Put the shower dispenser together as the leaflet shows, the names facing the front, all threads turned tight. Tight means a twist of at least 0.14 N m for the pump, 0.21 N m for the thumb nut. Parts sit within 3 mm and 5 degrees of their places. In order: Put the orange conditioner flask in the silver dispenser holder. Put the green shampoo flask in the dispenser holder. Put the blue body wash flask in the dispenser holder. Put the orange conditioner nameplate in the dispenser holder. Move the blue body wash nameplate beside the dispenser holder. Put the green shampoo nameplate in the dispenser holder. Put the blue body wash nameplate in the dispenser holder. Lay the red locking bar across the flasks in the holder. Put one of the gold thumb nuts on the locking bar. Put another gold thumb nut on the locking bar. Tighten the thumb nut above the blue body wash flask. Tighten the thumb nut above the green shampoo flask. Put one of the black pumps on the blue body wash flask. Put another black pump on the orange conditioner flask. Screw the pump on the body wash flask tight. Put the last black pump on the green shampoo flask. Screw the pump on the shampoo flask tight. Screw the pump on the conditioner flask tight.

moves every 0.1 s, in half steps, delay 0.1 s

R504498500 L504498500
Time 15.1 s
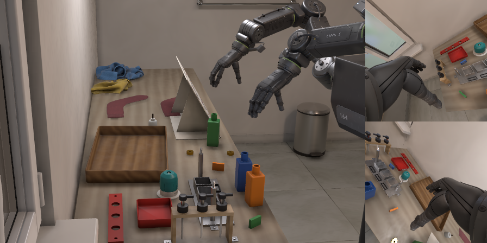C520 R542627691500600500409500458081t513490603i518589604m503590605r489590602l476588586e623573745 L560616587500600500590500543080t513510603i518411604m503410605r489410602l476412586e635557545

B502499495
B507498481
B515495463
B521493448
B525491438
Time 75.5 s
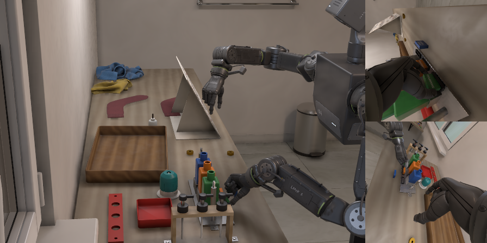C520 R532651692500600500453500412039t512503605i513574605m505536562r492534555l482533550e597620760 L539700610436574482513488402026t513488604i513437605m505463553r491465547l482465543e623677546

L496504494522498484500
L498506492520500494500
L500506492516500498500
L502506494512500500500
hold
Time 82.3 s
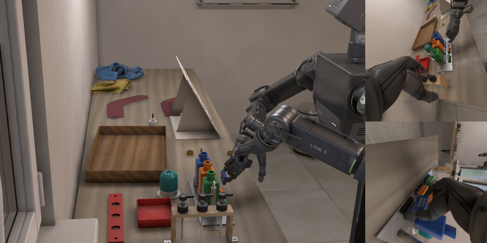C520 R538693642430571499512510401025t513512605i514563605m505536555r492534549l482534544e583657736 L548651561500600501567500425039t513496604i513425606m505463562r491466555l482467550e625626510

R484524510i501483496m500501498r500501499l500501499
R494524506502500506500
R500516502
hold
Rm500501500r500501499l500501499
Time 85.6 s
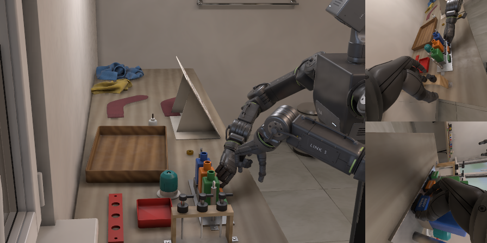C520 R534702643444583493511500401028t512511605i512565606m505538553r492536547l482535542e581654737 L548651561500600501567500425039t513496604i513425606m505463562r491466555l482467550e625626510

Rt500497500i500502500
Rt500493500i500510500m500499503r500500502l500499503
R502494502t500495500i500509500m500498506r500499503
R502466504i500505500m500498506r500497504l501498505
R502432510m500500505r500499505l500500503
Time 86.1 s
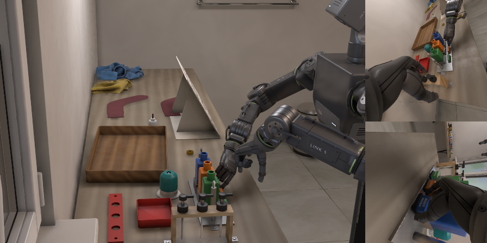C520 R534702643444583494511500401038t512504605i513573606m505537556r492535549l481534545e581654737 L548651561500600501567500425039t513496604i513425606m505463562r491466555l482467550e625626510

R502404532m500500504l500500502
R499394560r500501503l500500501
R499396584l501499502
R497402600500502498500
R497406608500512488500r500500501
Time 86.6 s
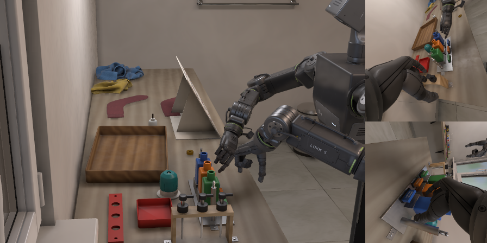C520 R533685650444583494511500401039t512504605i513574606m505536562r492534555l482533549e582644744 L548651561500600501567500425039t513496604i513425606m505463562r491466555l482467550e625626510

R495408612502526474500l500500501
R493408612500544458500
R489408612497556444500
R489408612491562438500
R489408610487564436500
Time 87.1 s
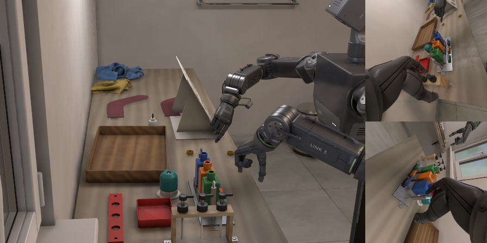C520 R533667672460592503492500400039t512504605i513574606m505536562r492534556l482533550e590626756 L548651561500600501567500425039t513496604i513425606m505463562r491466555l482467550e625626510

R491416600483558444500
R493428586482550452500
R497452558488534468500
R500474532
R500490512498508494500
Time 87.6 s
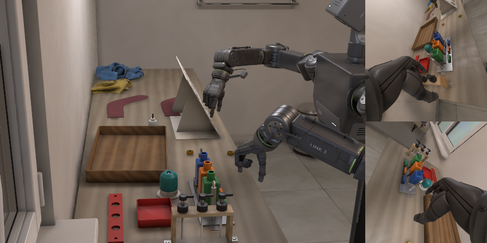C520 R532652691497600501456500410039t512504605i513574606m505536562r492534556l482533550e597617761 L548651561500600501567500425039t513496604i513425606m505463562r491466555l482467550e625626510

hold
R502498500
hold
B502498500
B510490500
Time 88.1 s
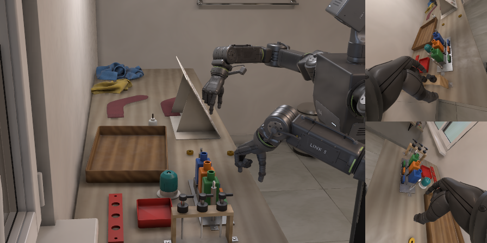C520 R532651692500600500453500412039t512504605i513574606m505536562r492534556l482533550e597617761 L548651561500600501567500425039t513496604i513425606m505463562r491466555l482467550e625626510

B520480499
B530470498
B537462498
B542457498
B543456498
